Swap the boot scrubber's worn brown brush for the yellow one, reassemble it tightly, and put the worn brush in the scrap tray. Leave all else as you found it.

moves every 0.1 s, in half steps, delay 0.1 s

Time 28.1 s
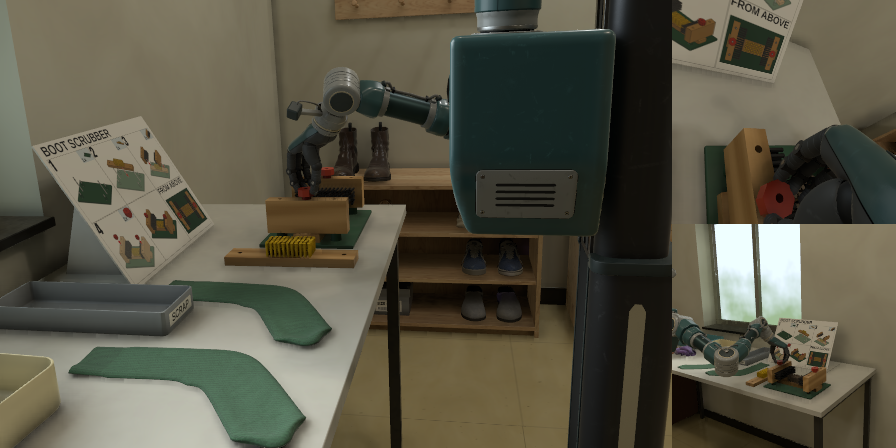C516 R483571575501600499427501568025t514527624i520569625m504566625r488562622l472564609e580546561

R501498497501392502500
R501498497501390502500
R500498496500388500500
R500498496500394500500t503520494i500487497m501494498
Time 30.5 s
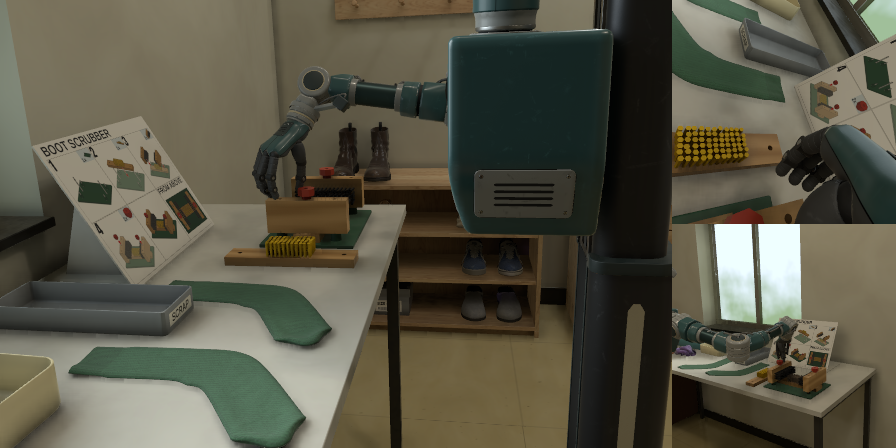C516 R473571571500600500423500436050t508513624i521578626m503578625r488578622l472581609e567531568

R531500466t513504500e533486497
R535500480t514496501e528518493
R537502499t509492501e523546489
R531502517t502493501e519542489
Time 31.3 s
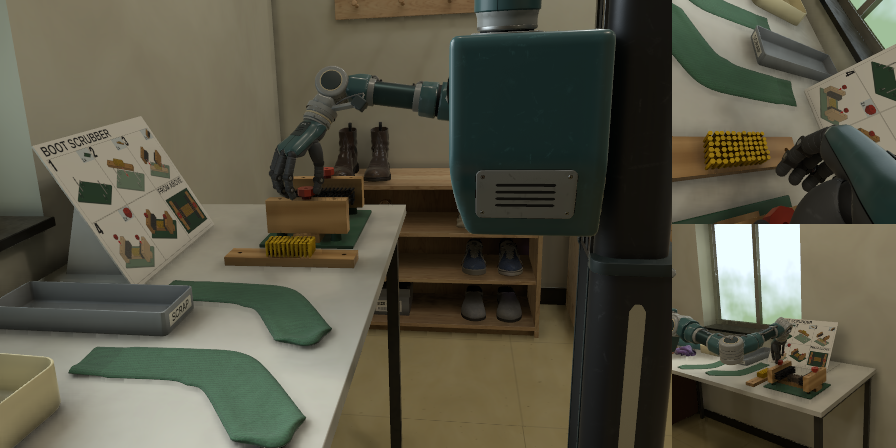C516 R481571570500600499423500436046t522517624i521578626m503578625r488578622l472581609e575532566

R467498519t490502500e459338513
R464498502t491506500
R467500480t494507499
R484498468t499505500
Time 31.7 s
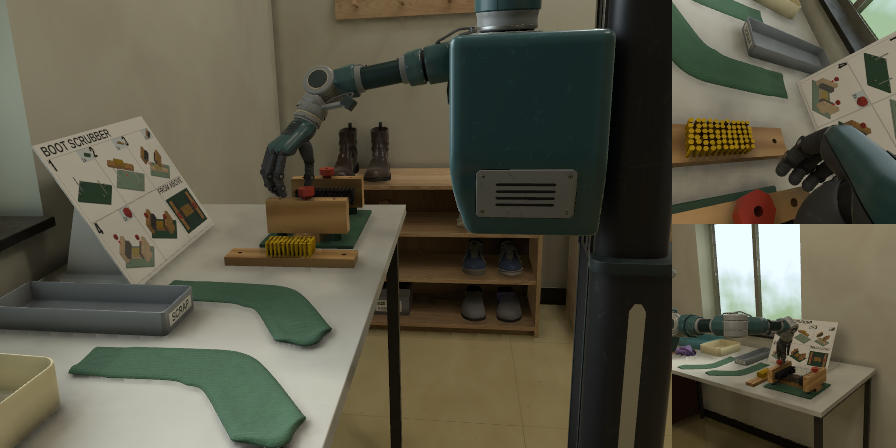C516 R475571575501600500423500436051t512512625i521578626m503578625r488578622l472581609e567506568

R503496461t502505500
R520496463t504504500
R528498465t508503500e545616502
R534498471t512498501e535652493
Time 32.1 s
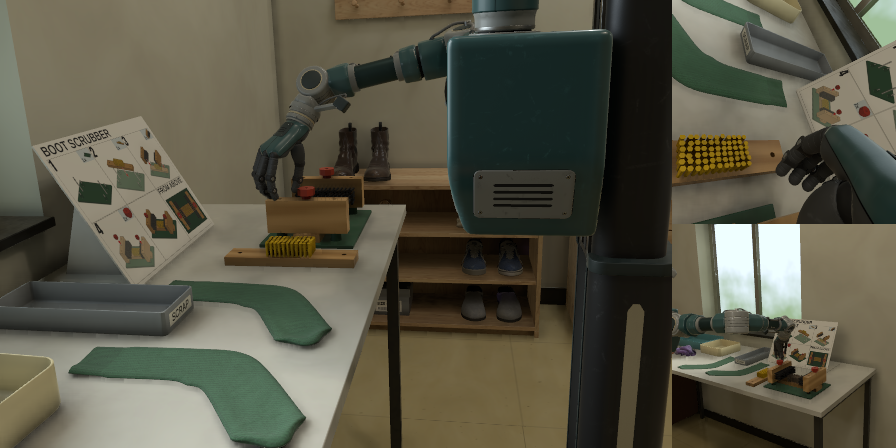C516 R473570569500600500424500435042t504521623i521578626m503578625r488578622l472581609e568507568

R539500491t512493502e529628486
R538502510t509490502
R527504526t505489501
R511502535t500489501
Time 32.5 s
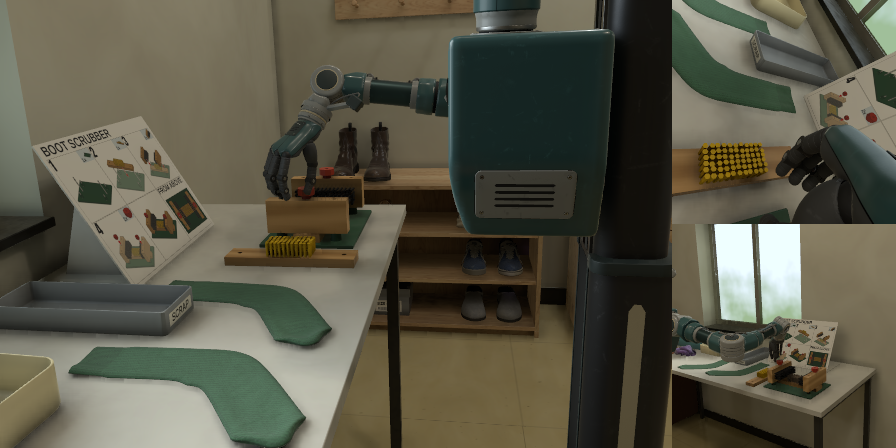C516 R480570566500600500424499436040t519523624i521578626m503578625r488578622l472581609e575532566

R492500535t498494500
R479498531t495497500e475410517
R470496520t495500500e467350515
R467496510t493504500
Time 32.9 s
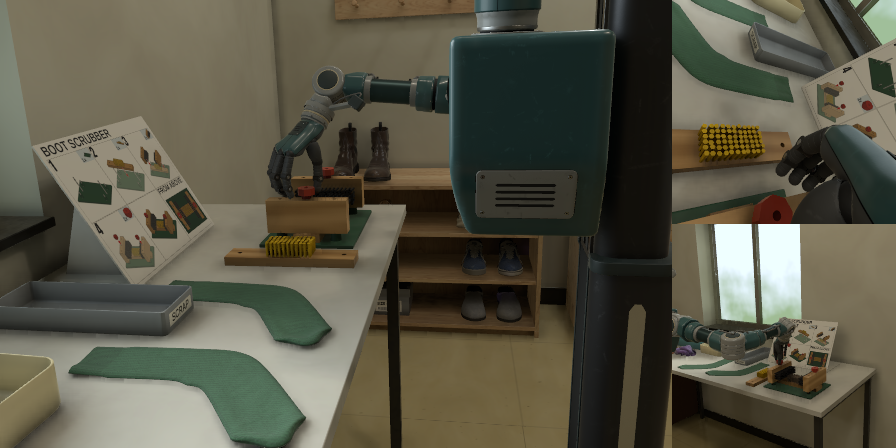C516 R480571573500600499423500436053t521510625i521578626m503578625r488578622l472581609e573525568

R469498490t494506500
R475500473t496508500
R494498462t499507500
R510496457t502509500e521514500
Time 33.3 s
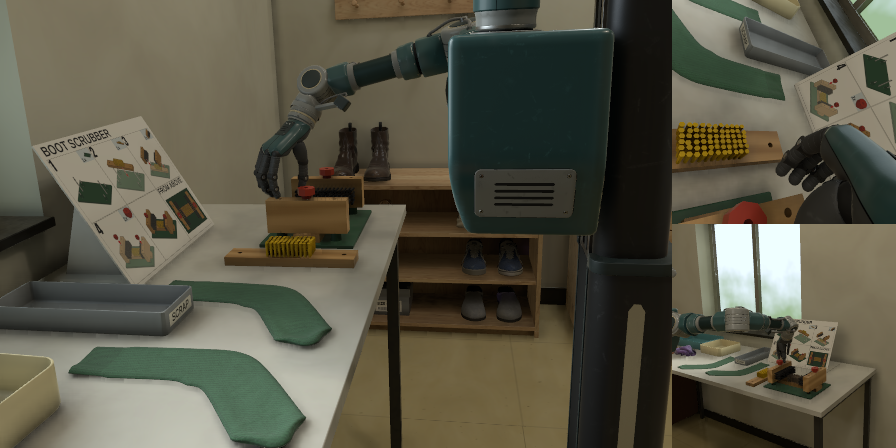C516 R473571573500600500423500436053t511510624i521578626m503578625r488578622l472581609e565503568

R525496464t506508500
R528498469t511504500
R532500475t513497501e527522498
R533502490t512492501e522482494
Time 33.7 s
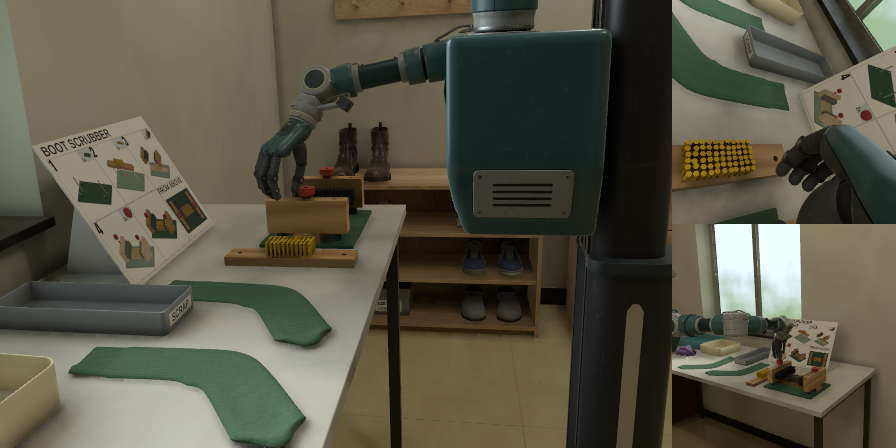C516 R475570567499600500424500435037t508526623i521578626m503578625r488578622l472581609e570508568

R536504507t508490501e517466493
R528504523t504489501e511484496
R511500531t499492501e503510501
R493498532t495497501
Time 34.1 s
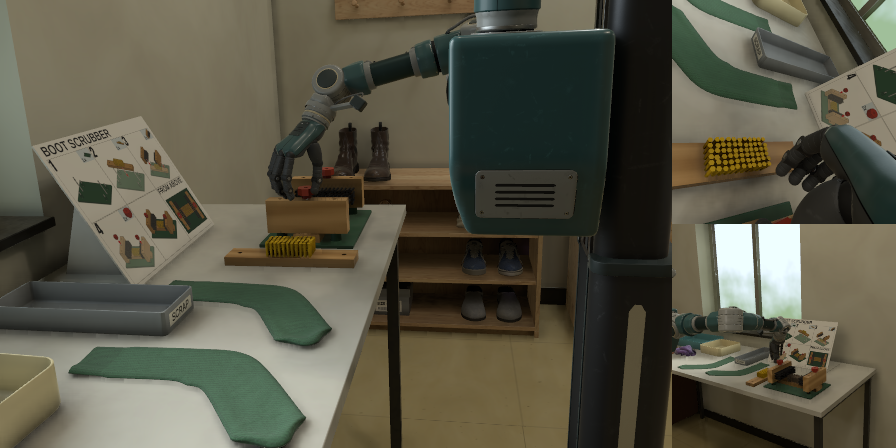C516 R481570568500600500423500436045t521518624i521578626m503578625r488578622l472581609e574503567

R479498531t494499501
R468498521t493501500
R464500510t492504500
R466498490t494507499
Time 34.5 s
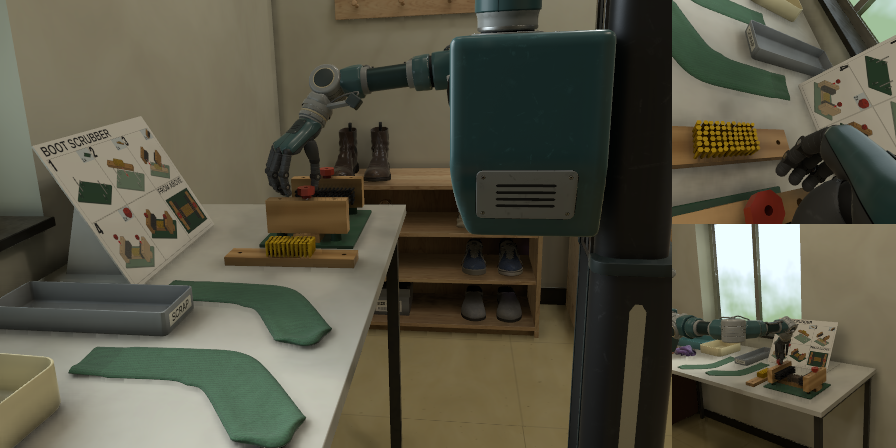C516 R478570574500600500423500436053t518510625i521578626m503578625r488578622l472581609e572516568

R474496471t497508499
R491496461
R510498457t503505500
R526498462t505503500
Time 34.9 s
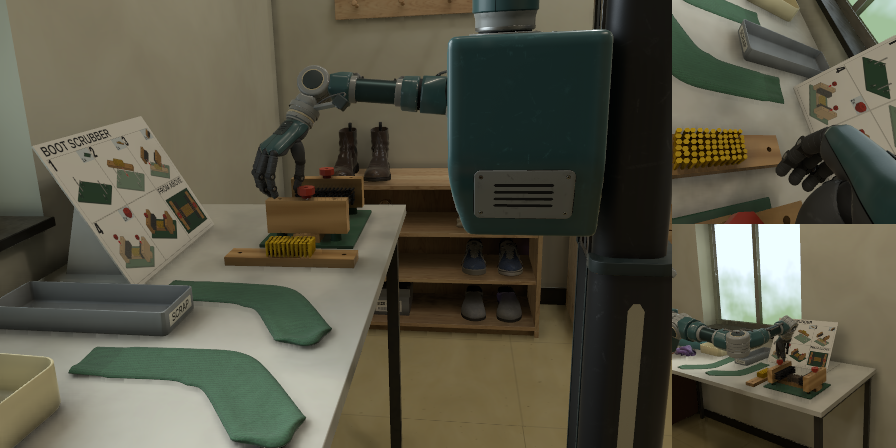C516 R472570571500600500423500436047t509516624i521578626m503578625r488578622l472581609e567527568

R536500467t510500501
R542500485t512494502
R540502505t510490502
R527502526t506488502
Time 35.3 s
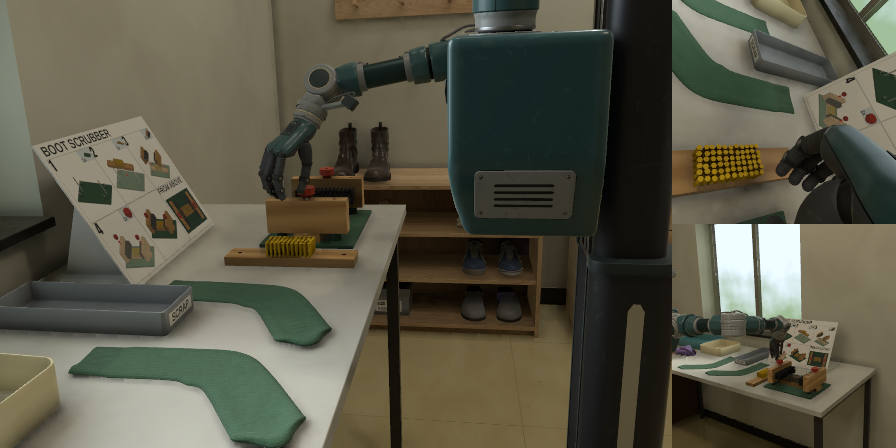C516 R478570565500600500424500435037t514526623i521578626m503578625r488578622l472581609e572505567

R511502535t502488501
R492500535t498495500
R479498531t495498500
R470498520t494501500
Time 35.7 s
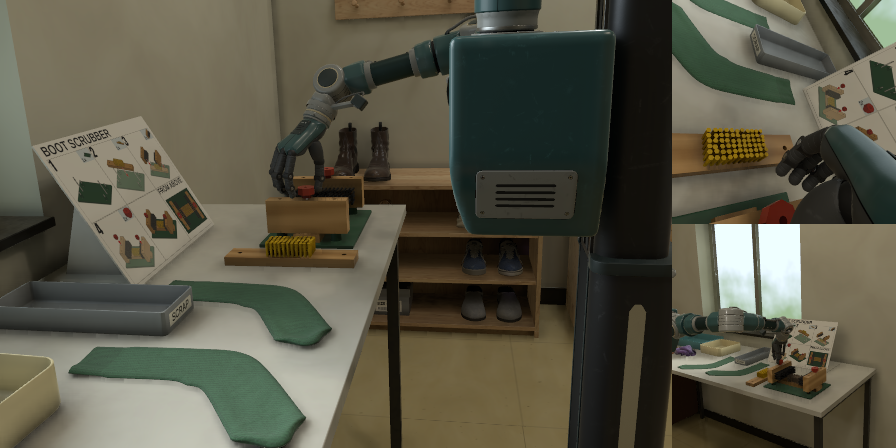C516 R481570572500600500423500436050t521513625i521578626m503578625r488578622l472581609e573504567

R467498510t493504500
R467498491t494507499
R472496472t496508499
R491496461t499507499
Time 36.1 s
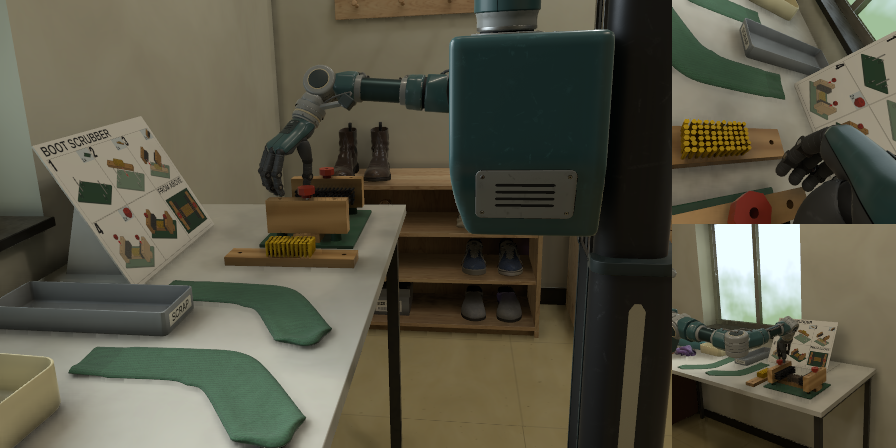C516 R474570575500600499423500436051t514512625i521578626m503578625r488578622l472581609e568528568

R510496457e523454503
R525496460t506507500e534398503
R535498465t511503501e527360498
R540498481t513496502
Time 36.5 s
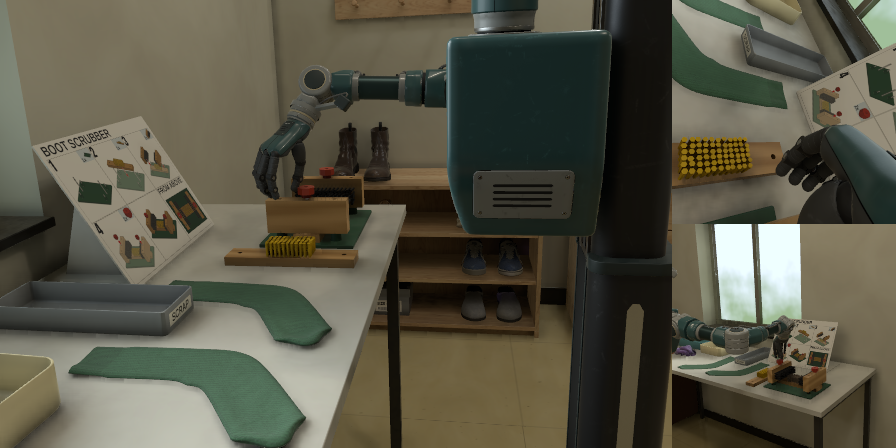C516 R474570568500600500424500435040t504523622i521578626m503578625r488578622l472581609e570520568

R541500506t511491503
R529502525t507490502
R514502536500502500500t503489502
R509500539t498494500
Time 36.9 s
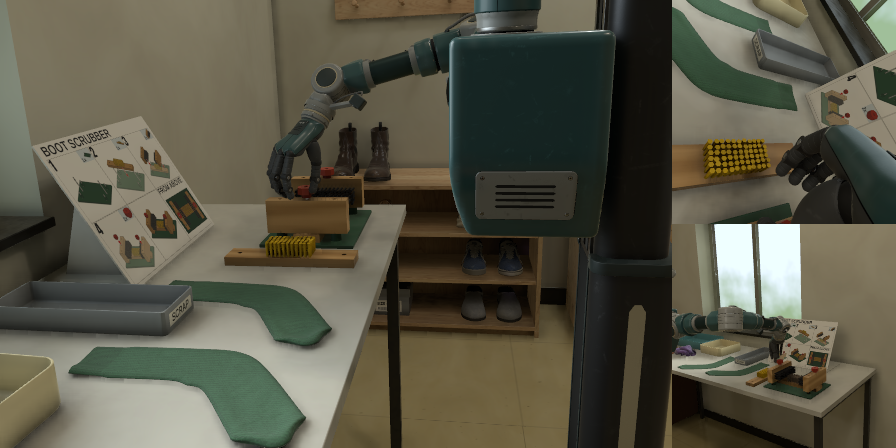C516 R481570568500600500424500436043t520520625i521578626m503578625r488578622l472581609e574502566

R512498537t495496500
R510496522t495500500
R506496506t497501500
Rt498502500
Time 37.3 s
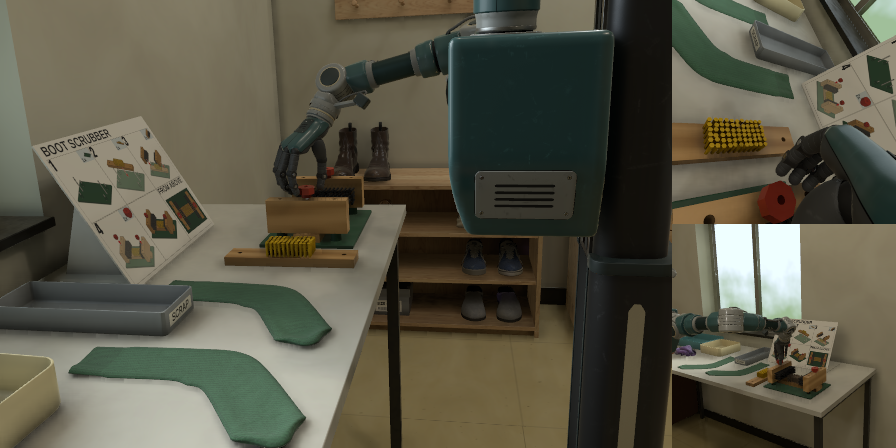C516 R483570575500600500423500436049t517514625i521578626m503578625r488578622l472581609e574503567

hold
R499498498
R486500496500508500500
R469500495500516500500
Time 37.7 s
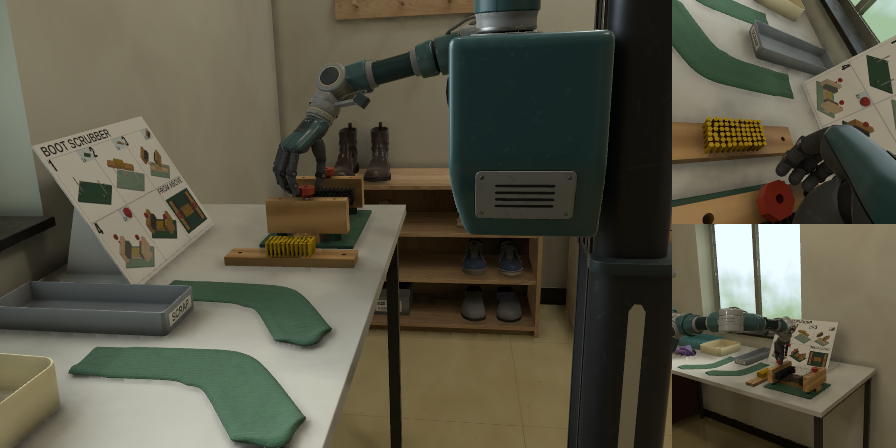C516 R483570575500600500423500436048t515515625i521578626m503578625r488578622l472581609e574503567

R461500500500526500500
R461498509500534500500
R465498504501538502500t499505499e492506502
R470498492501540502500t500506499
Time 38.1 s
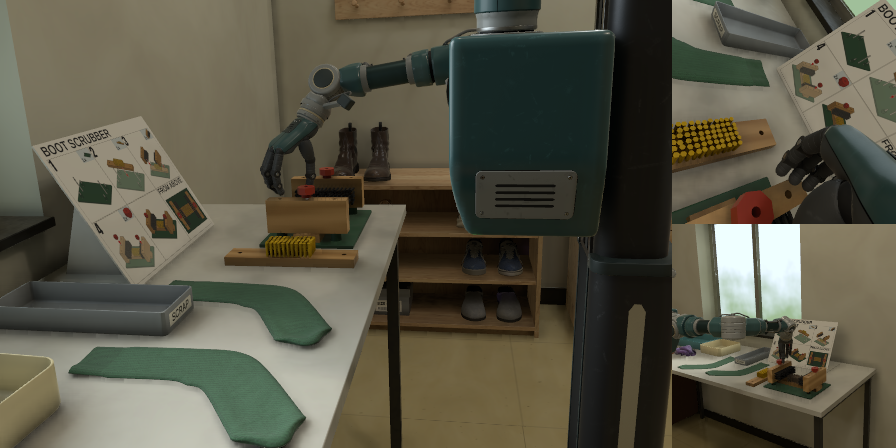C516 R475570577501600500412500453052t515511625i521578626m503578625r488578622l472581609e572510568

R479496480500540500500t501507499
R490498471500540500500t503507500
R504498467500540500500t507507500
R516498468500542500500t511503501
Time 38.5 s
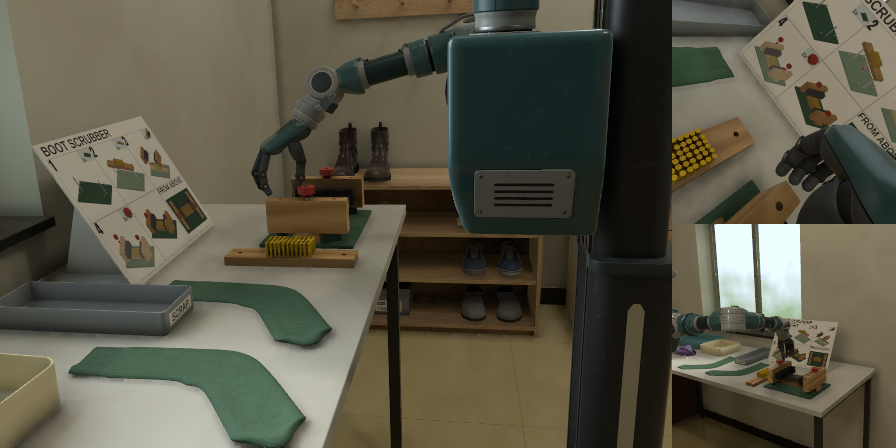C516 R471570574500600500402500479043t507520623i521578626m503578625r488578622l472581609e572502567

R526500478500542500500t511496501
R533504492500542500500t508492501
R534504510498542501500t504491501e473408462
R531500521498540501500t498499501i500497500m501498500r500497500l501498500
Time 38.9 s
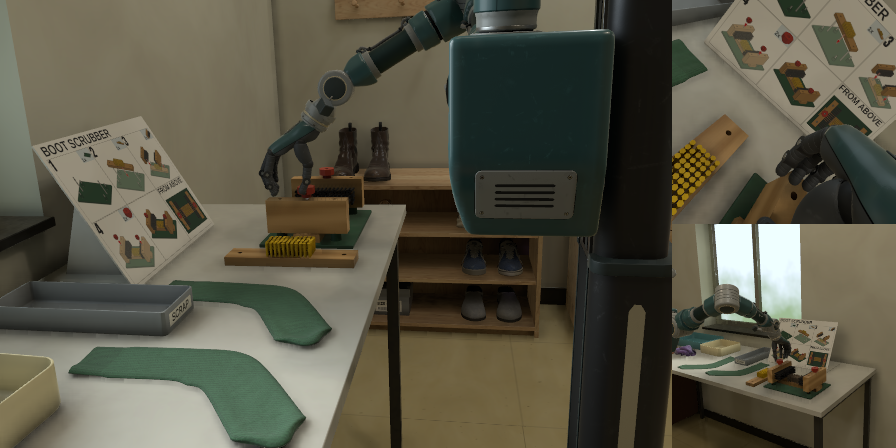C516 R475570571500600500400500508043t520520624i521578626m503578625r488578622l472581609e570482561

R535498521500532500500t495503501i500494500m501495500r500495500l501495500
R537498516502524499500t494500500r500495500
R528498509502514499500i500494500m500495500r500495500l500495500
Ri500494500m500495500r500495500l500495500
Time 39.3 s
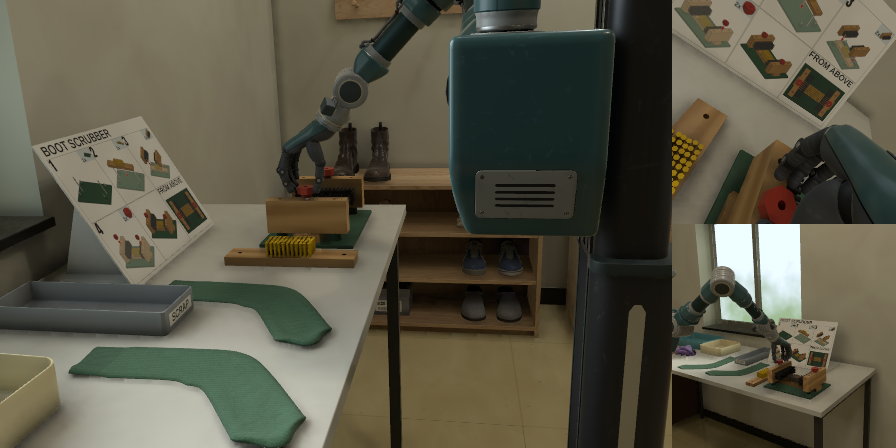C516 R482570575500600500404500529039t517519625i521572626m504574625r488574622l473576609e563465552

Ri500494500m500495500r500494500l500495500
Rt499499500i500499500m500495500r500494500l500495500
Rm500495500r500494500l500495500
R502498496500498500500m500495500r500494500l500495500
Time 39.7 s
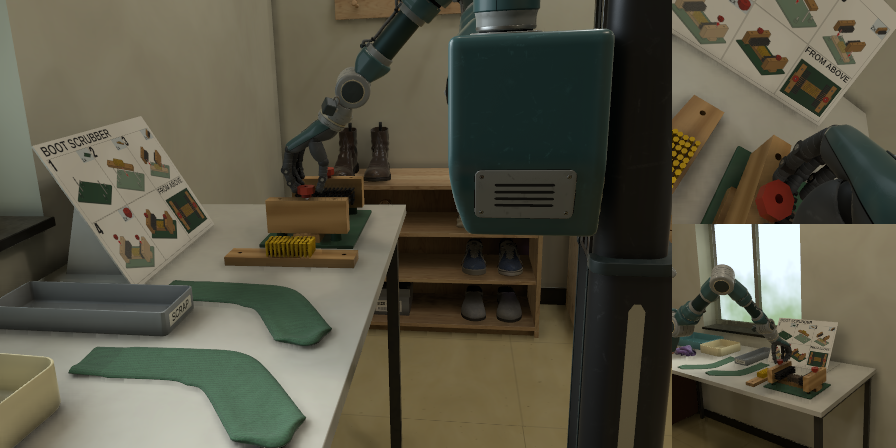C516 R483570575500600500405500530036t515518624i521570626m504568625r488567622l473570609e562463551

R503500498500482500500t500504500i499495499m500499500l500495500e569566539
R504500500500462500500t501511498i499492498m500498498l500496500e606620559
R503500498500442500500t501518497i499488497m500496498
R501500495500428500500t501520495i500485496m500495498
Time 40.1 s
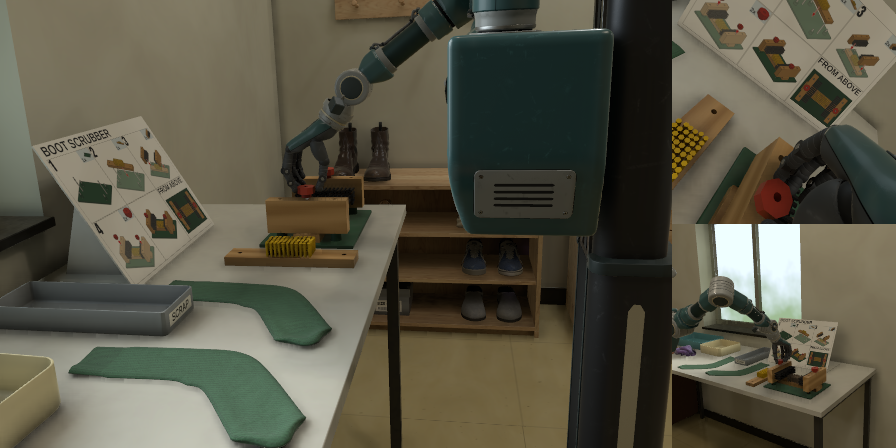C516 R483570576500600500401500513030t516524624i521570626m504567625r488562622l473564609e573475557

R500500493500420500500i500484496
R500500493500410500500t501516496i500482496m500493498r500498500l500498500
R501498495502398499500t503516496
R504498495502392499500
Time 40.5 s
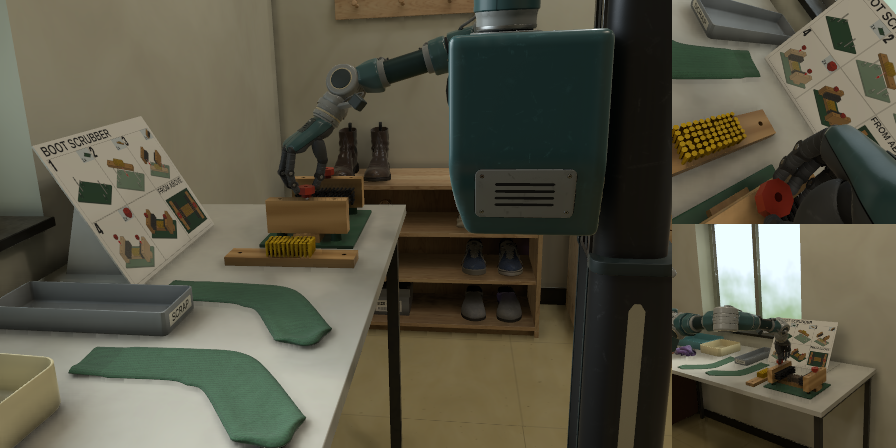C516 R483570576500600500411500455026t513526623i521569626m504566625r488561622l473563609e580501565

R505500497500392500500t505517495
R505500497499392498500
R506500499501394497500
R506500499503408498500
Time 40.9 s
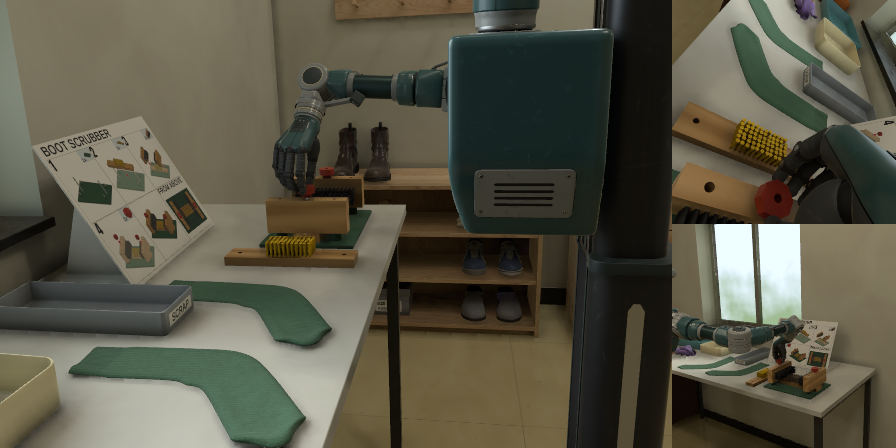C516 R482570575499600499467499405026t513525623i522568626m504565625r488560622l473562609e565524569

R506500499503430498500t506518495e429528493
R506498499501460497500t505516496i499485496m501496499
R507496500501484497500t506519495i499484495
R507492500
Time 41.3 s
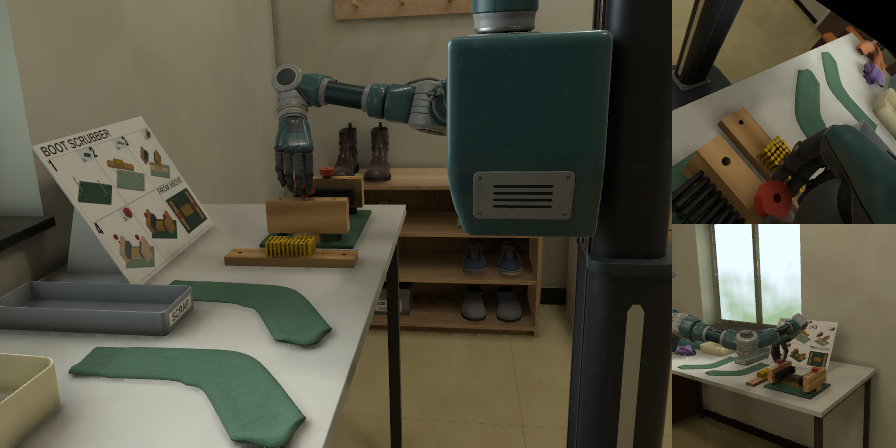C516 R482570575500600499510499400026t515525624i522568626m504564625r488560622l473562609e549533568

R507490500
R507490500m500495498
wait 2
R507496500
R507500500
R507500500
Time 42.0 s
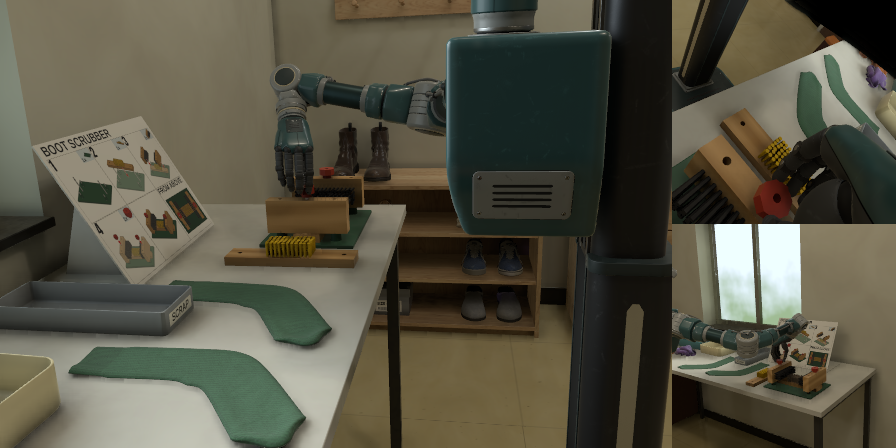C516 R482570575500600500511500401026t515525624i522568626m504564625r488560622l473562609e549533567

hold
R508500502
hold
Rt507519495i498484495
hold
Rt505514497i499488497m500497499
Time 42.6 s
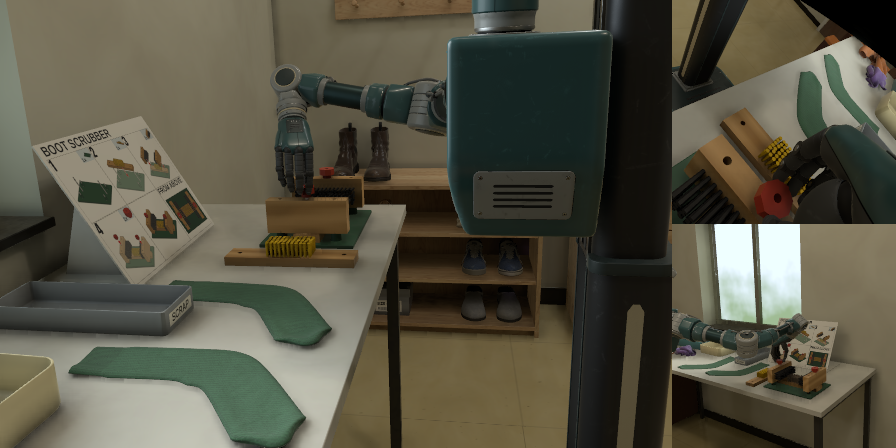C516 R482570575500600500511500401026t515525624i521568626m504564625r488560622l473562609e549533567

R507500500t502505499i501496499m500499499
Rt500499500i501500500m500501500r500501500l500501500
Rt500499500i501501500r500502500l500502500
Rt500498500i500501500m500502500r500503500l500503500
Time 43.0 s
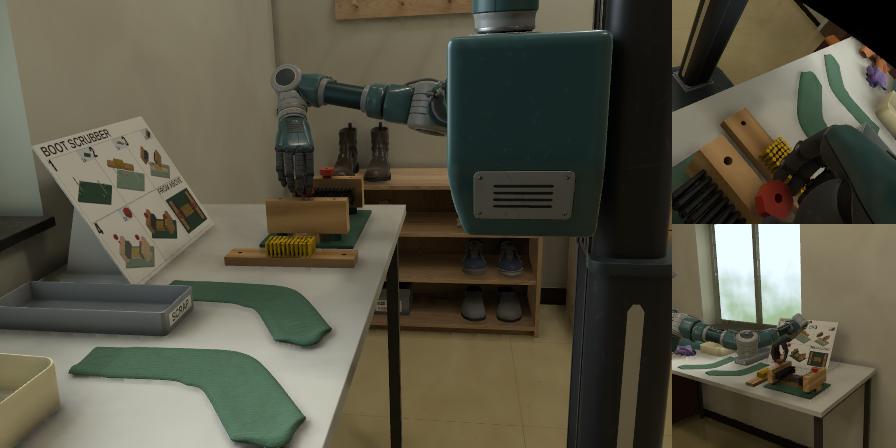C516 R482570575500600500511500401029t514524624i521570626m503566625r488560622l473562609e549533567

Rt500498500i500502500m500502500r500503500l500503500
Rt500495500i500506500m501507500r500507500l500507500
Rt501492500i500509499m501512499r500514500l500513500
Rt501494500i500506499m501512499r500514500l500513500
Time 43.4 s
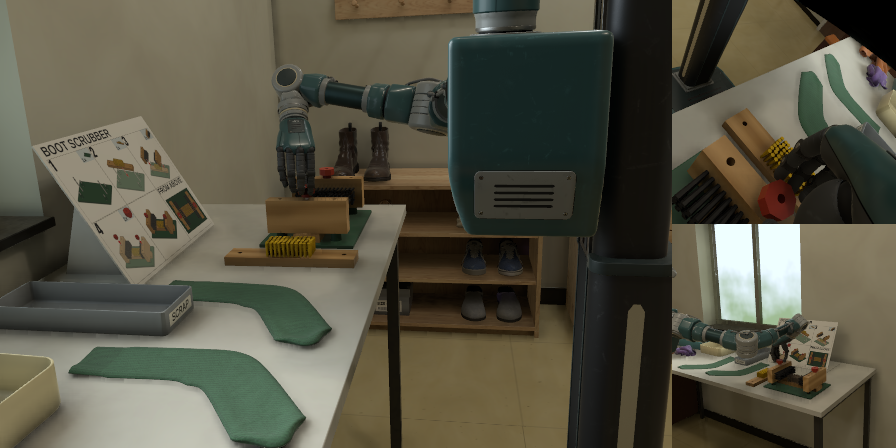C516 R483570575500600500510500401037t514521624i521574626m504571625r488566622l472568609e549533567

Rm500506500r500510500l500510500
Rm500500501
Rt500500501i500499500
hold
hold
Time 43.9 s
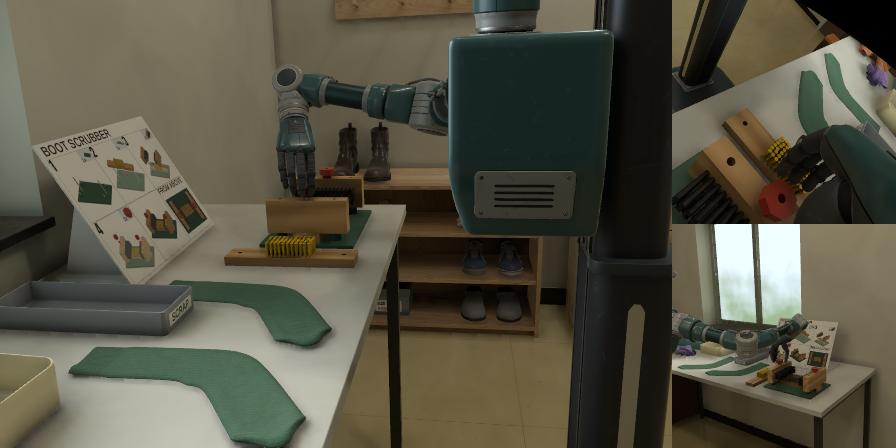C516 R483570575500600500510500400047t515516624i521578625m504578626r488578622l472580609e549533568

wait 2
R501498495500502500500
R495498480500508500500
R487500466500516500500
R477500465500528500500
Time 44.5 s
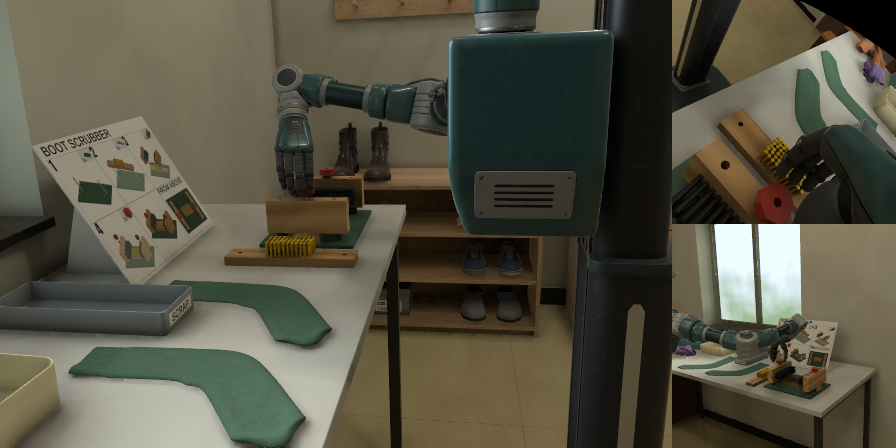C516 R482570573500600500506500400047t515516625i521578625m504578626r488578622l472580609e550533568

R471498471500536500500
R476498470500538500500t500505499
R489498469498540501500t503506499
R507498473498540501500t504506499
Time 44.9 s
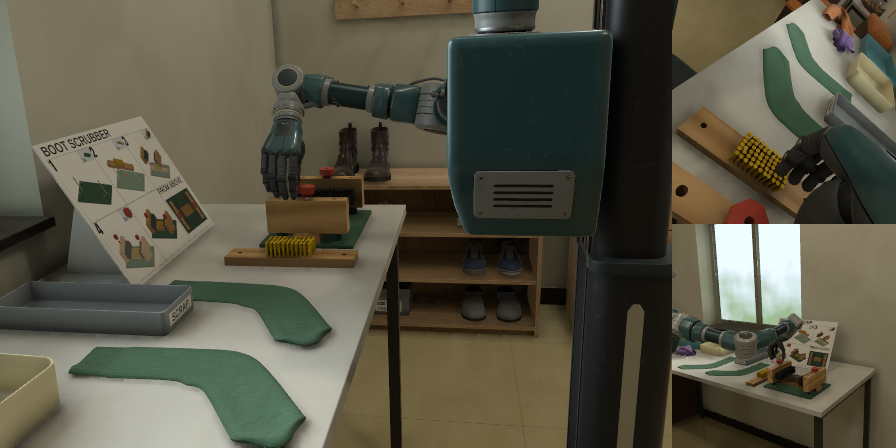C516 R476570567501600500482501402049t512513624i521578625m504578626r488578622l472580609e552533568

R519498477500540500500t505504500
R529500486500542500500t508502501
R530502496500542500500t509496502
R528502512498542501500t506493501
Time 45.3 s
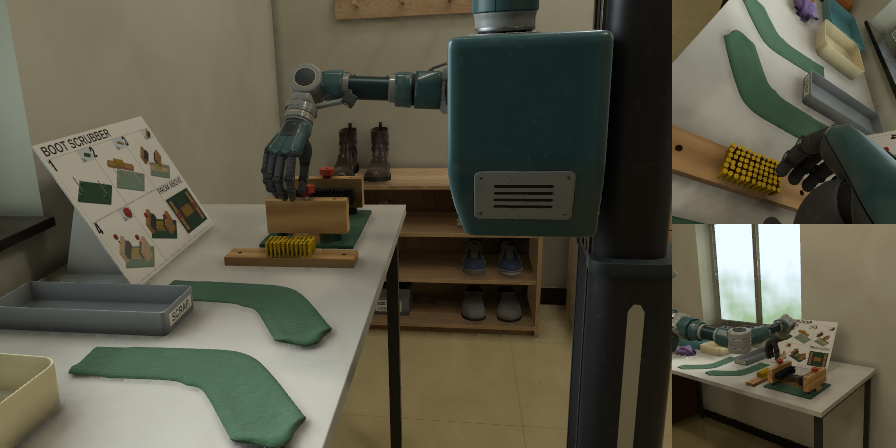C516 R480570563501600500455501411039t515523623i521578625m504578626r488578622l472580609e564525569

R519500521498540501500t502493501
R517498534501540502500t498497500
R515498542501540502500t496503500i500497500m500497500r500497500l500498500
R507498540500532500500t497505500i500495500m500495500r500495500l500496500
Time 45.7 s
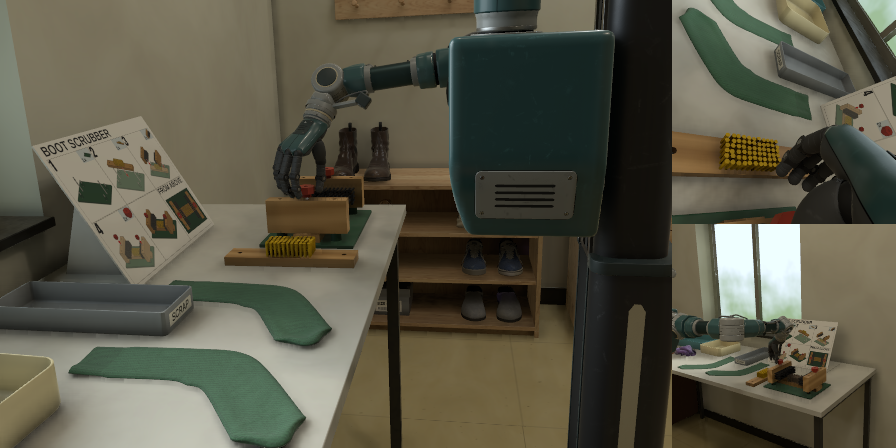C516 R484570569500600500431500427047t518516625i521578625m504578626r488578622l472580609e575511567

R495498531500524500500t498505500i500495500m500495500r500495500
R491500517t499505500i500495500m500494500r500494500l500496500
Rt499504500i500495500m500494500r500494500l500496500
R501498497500500500500t500504500i500495500m500494500r500494500l500496500
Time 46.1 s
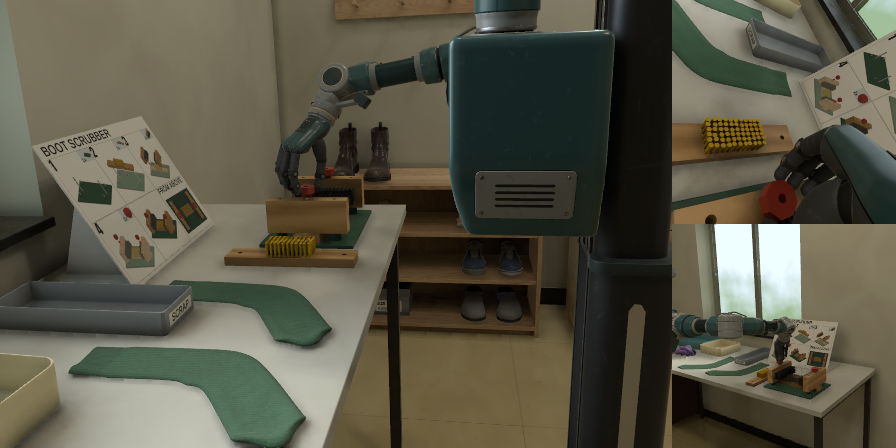C516 R483570575500600500421500438034t515522625i521572625m504571626r488572622l472575609e576508567

Rt500504500i500501500m500499500r500494500l500496500
Rt500501500i500499500m500499500r500495500l500495500
R503500498500496500500t501508498i500495499m500497499l500493500
R502498496500480500500t501515496i499489498m500493498
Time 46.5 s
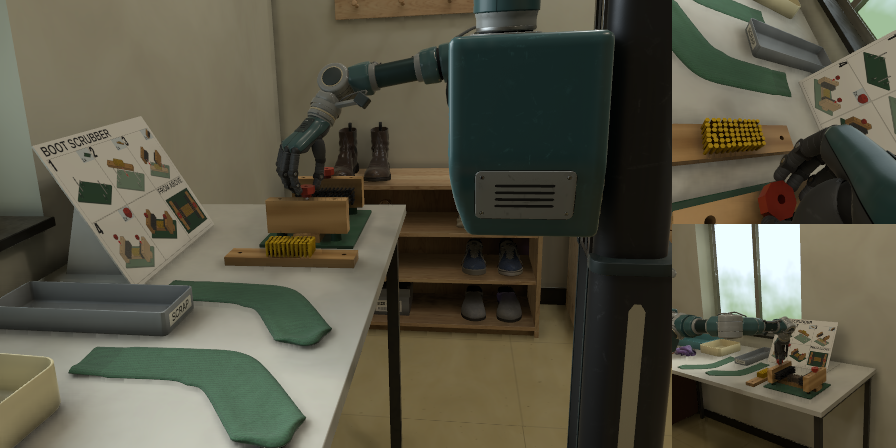C516 R483570575500600500422500438031t515524625i521571626m504570626r488564622l472570609e576508567

R501498497500460500500t502521494i499487497m500492497
R502498499502436499500t502519494m500492497
R502500499503420501500t501517495r500499500l500499500e428594507
R502500499500412500500t501518495i500487497m501491498
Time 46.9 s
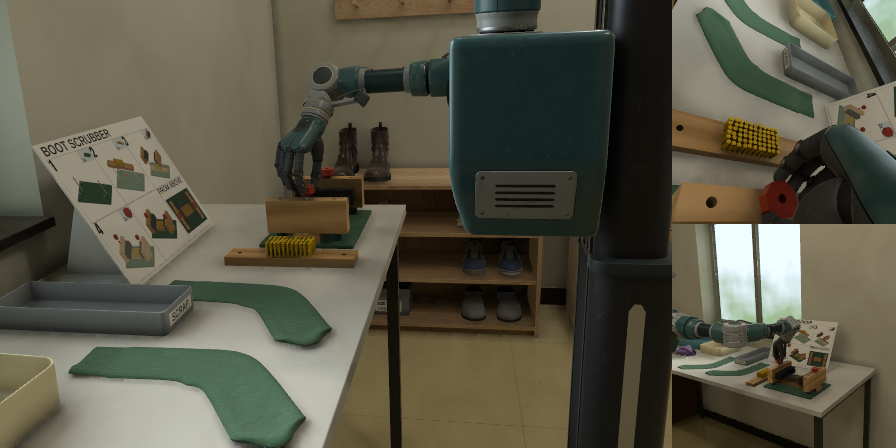C516 R483570575500600500447500415027t516527624i521569625m503569626r488564622l472565609e571517568

R501498497500412500500t501519494m501491497
R501498497502426499500
R501498497502444499500e440522493
R502496496502468499500
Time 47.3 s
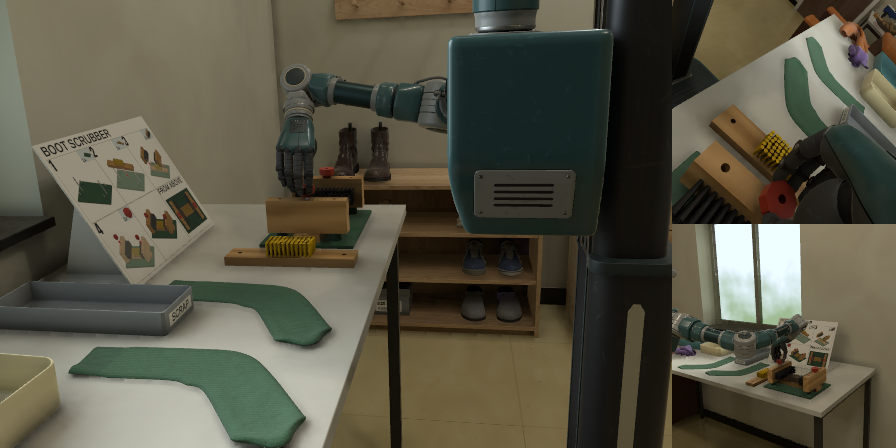C516 R483570575499600500500500400027t516527624i522569626m504569626r488563622l472565609e554532568

R502494496t500516495i499490497m501492497e487494501
R503492498t499513497i499492498m501493498e497490502
R503490498e499488503
R501492497m500494498
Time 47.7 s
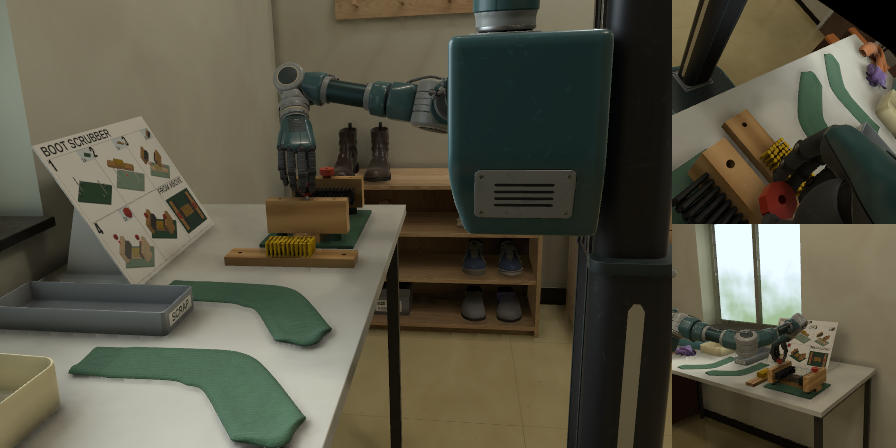C516 R483569575500600500510500400027t515526624i522568625m504568626r488563622l472565609e550532568

R501496497
hold
hold
R504482484500504500500
R506470466500510500500
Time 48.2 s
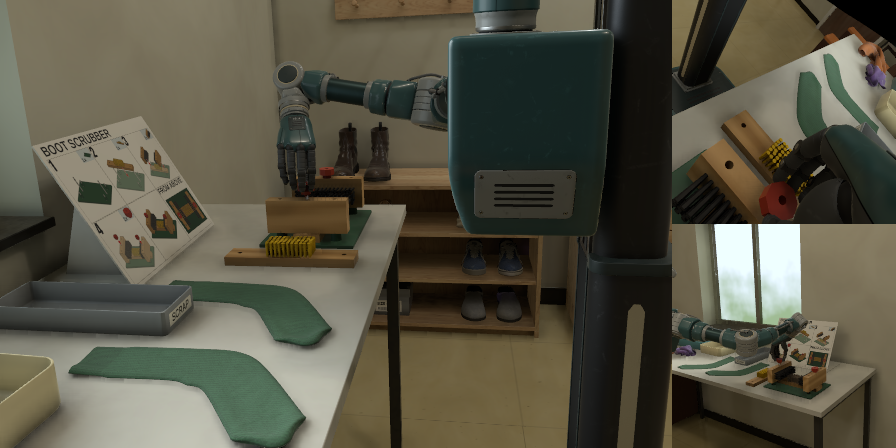C516 R483568575500600500510500400028t514526624i521568625m504568626r488563622l472565609e550531568

R511482436500522500500
R515508410500530500500
R518520397499534498500t501516496i499491498m501493498
R517524395497536499500t502518495
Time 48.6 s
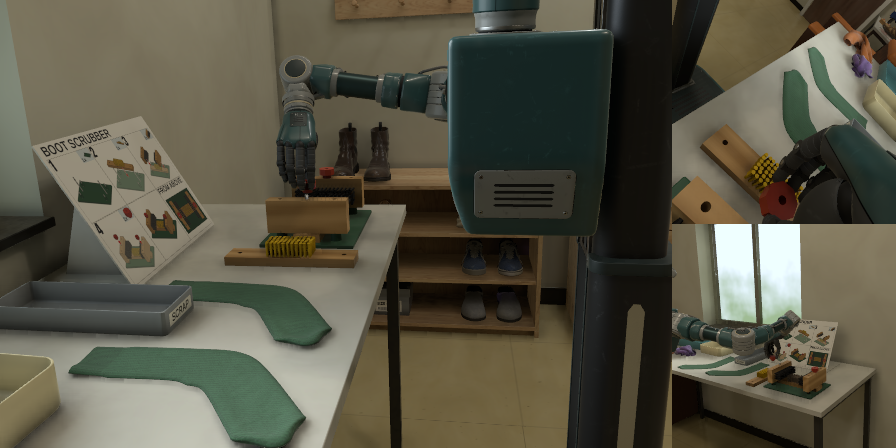C516 R485566564500600501496501400028t514526624i521568625m504568626r488563622l472565609e559527569

R517524395498536501500t502520494i499489497m501492497
R517526395498536501500t502521494
R516530400498534501500i499488497
R514536409498530501500t501520494
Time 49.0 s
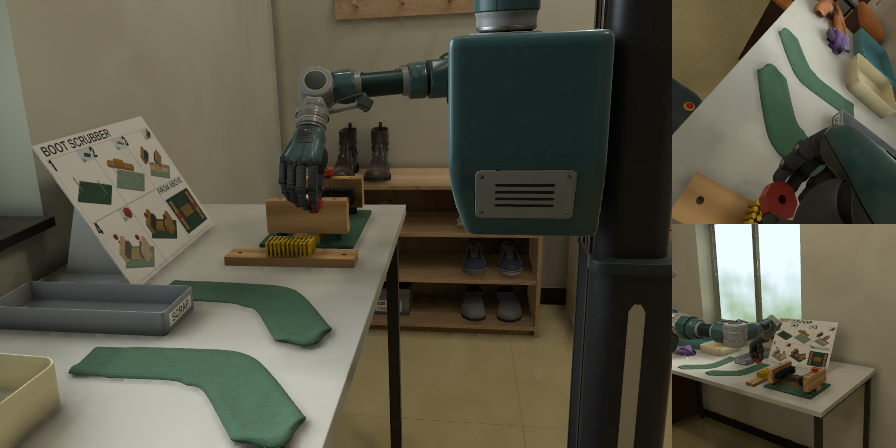C516 R488571543501600501471501404027t515526624i521568625m504569626r488563622l472565609e572516568

R511540428498524501500
R508540451498516501500
R505538469500510500500
R503536477500508500500t501517495i499490497
